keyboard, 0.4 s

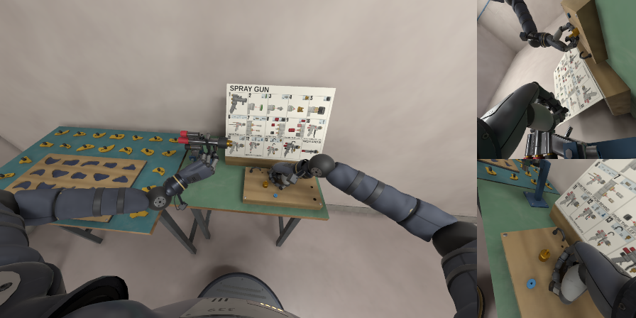R 150 560 365, -16 98 -11, -57 0 82, 1, tips 18 34 106, 18 57 108, 6 44 70, -10 40 62, -21 40 55. L -107 430 411, 16 -1 99, -96 23 16, 1, tips 19 -38 124, 22 -54 125, 8 -54 125, -10 -43 56, -22 -42 51. Base. Camera 1393, 0 74 67, 100 0 0

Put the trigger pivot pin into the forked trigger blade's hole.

R> r15 x1 middle 0 0 -3 ring 0 0 -3 little 0 0 -2 L> x1
